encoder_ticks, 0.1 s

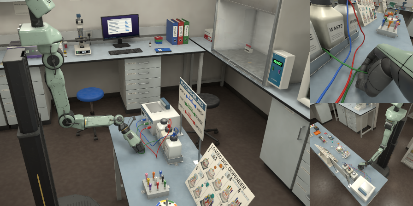R joints -2 -3 86 -41 -60 108, 572 -94 1, 46 6 -88, 13 -99 0, 0, tips 22 45 129, 25 64 131, 8 52 89, -13 48 79. Torso joints 825. Base. Camera 160 -1668 1208, 27 84 -46, 95 -30 1
2025,2019,3025,1581,1371,3278,0,22,45,129,25,64,131,8,52,89,-13,48,79,825,0,0,2048

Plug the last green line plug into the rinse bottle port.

2025,2019,3024,1581,1371,3278,0,23,57,123,27,52,125,8,52,85,-13,48,76,825,0,0,2048
